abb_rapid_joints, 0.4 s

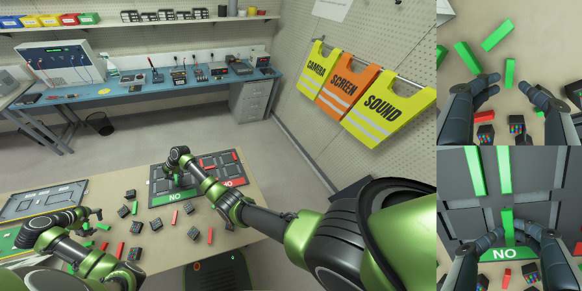R joints -32 31 64 35 -77 116, 560 157 838, 0 0 -100, 6 -100 0, 13, tips 0 -16 146, 12 14 147, -12 15 146. L joints 55 6 103 40 -99 110, 381 531 850, 0 0 -100, 90 -43 0, 30, tips 0 24 145, 12 -23 146, -12 -23 146. Torso joints 624. Base. Camera 110 -12 1626, 63 -12 -76, -19 -98 0
T_ROB_R: MoveAbsJ [-32.3,31.4,64.4,35.4,-76.7,116.3], vmax, fine, tool0;
T_ROB_R: g_MoveTo 12.9;
T_ROB_R: Set_thumb [0.0,-15.6,145.5];
T_ROB_R: Set_index [11.5,14.2,146.7];
T_ROB_R: Set_middle [-11.5,14.7,146.0];
T_ROB_L: MoveAbsJ [55.3,6.0,103.3,40.1,-98.8,109.6], vmax, fine, tool0;
T_ROB_L: g_MoveTo 29.9;
T_ROB_L: Set_thumb [0.0,24.2,145.2];
T_ROB_L: Set_index [11.5,-22.7,146.5];
T_ROB_L: Set_middle [-11.5,-22.9,146.5];
Set_torso [624.0];
Set_base [0.0,0.0,0.0];

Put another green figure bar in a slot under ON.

T_ROB_R: MoveAbsJ [-32.2,31.2,64.7,35.5,-76.9,116.3], vmax, fine, tool0;
T_ROB_R: g_MoveTo 0.4;
T_ROB_R: Set_thumb [0.0,-4.8,141.8];
T_ROB_R: Set_index [11.5,4.0,142.9];
T_ROB_R: Set_middle [-11.5,5.5,142.5];
T_ROB_L: MoveAbsJ [55.2,6.0,103.3,40.1,-98.8,109.7], vmax, fine, tool0;
T_ROB_L: g_MoveTo 29.6;
T_ROB_L: Set_thumb [0.0,24.3,145.2];
T_ROB_L: Set_index [11.5,-22.8,146.4];
T_ROB_L: Set_middle [-11.5,-22.4,146.4];
Set_base [0.0,-0.1,0.0];
